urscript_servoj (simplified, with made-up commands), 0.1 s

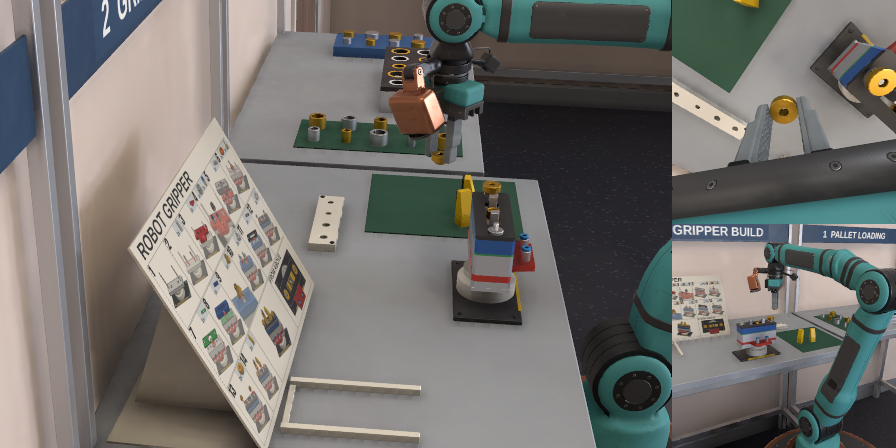R joints 5 -24 113 -1 90 -47, 407 -35 175, 0 -1 -100, -67 74 -1, 27. Camera 729 1506 798, -9 -90 -43, -100 9 3
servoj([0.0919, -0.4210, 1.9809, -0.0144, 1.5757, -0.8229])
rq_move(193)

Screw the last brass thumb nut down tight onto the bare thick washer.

servoj([-0.1061, -0.4471, 1.9823, -0.0061, 1.6037, -0.8519])
rq_move(253)
